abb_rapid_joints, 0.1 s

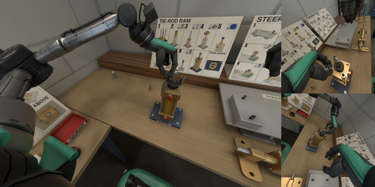R joints 111 66 -69 108 119 -83 -21, 441 -183 1121, 2 0 -100, 34 94 1, 26, tips 14 26 124, 24 67 125, 6 67 125, -10 40 66, -21 39 59. L joints 105 57 -78 111 107 -64 18, 467 77 1047, -23 -25 -94, -73 68 0, 4, tips 17 -38 124, 24 -55 125, 7 -60 125, -10 -40 61, -21 -39 55. Torso joints 205. Base. Head 24 36. Camera 153 35 1255, 63 33 -71, 40 -91 -7
T_ROB_R: MoveAbsJ [110.5,65.7,-68.8,107.9,118.6,-82.7,-21.4], vmax, fine, tool0;
T_ROB_R: g_MoveTo 25.8;
T_ROB_R: Set_thumb [14.5,26.5,124.0];
T_ROB_R: Set_index [23.7,67.1,125.2];
T_ROB_R: Set_middle [6.2,67.5,124.9];
T_ROB_R: Set_ring [-9.9,40.2,65.9];
T_ROB_R: Set_little [-21.1,38.7,59.3];
T_ROB_L: MoveAbsJ [104.5,57.3,-77.7,111.3,107.0,-63.6,18.2], vmax, fine, tool0;
T_ROB_L: g_MoveTo 4.4;
T_ROB_L: Set_thumb [16.6,-38.0,123.8];
T_ROB_L: Set_index [24.2,-55.1,125.0];
T_ROB_L: Set_middle [6.7,-59.6,125.0];
T_ROB_L: Set_ring [-9.6,-40.4,60.8];
T_ROB_L: Set_little [-21.2,-39.5,54.9];
Set_torso [205.0];
Set_base [0.0,0.0,0.0];
Set_head [24.1,36.1];

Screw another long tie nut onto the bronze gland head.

T_ROB_R: MoveAbsJ [110.5,65.7,-68.8,107.8,118.6,-82.7,-21.5], vmax, fine, tool0;
T_ROB_R: Set_thumb [14.6,26.4,124.0];
T_ROB_R: Set_ring [-10.3,39.5,65.4];
T_ROB_R: Set_little [-20.7,38.6,59.2];
T_ROB_L: MoveAbsJ [99.3,46.3,-71.9,94.0,121.0,-78.9,-15.5], vmax, fine, tool0;
T_ROB_L: g_MoveTo 0.0;
T_ROB_L: Set_thumb [17.7,-62.6,112.5];
T_ROB_L: Set_index [21.1,-42.6,119.8];
T_ROB_L: Set_middle [5.8,-47.0,119.5];
T_ROB_L: Set_ring [-9.7,-40.4,58.6];
T_ROB_L: Set_little [-20.2,-40.5,53.4];
Set_base [0.1,0.1,0.0];
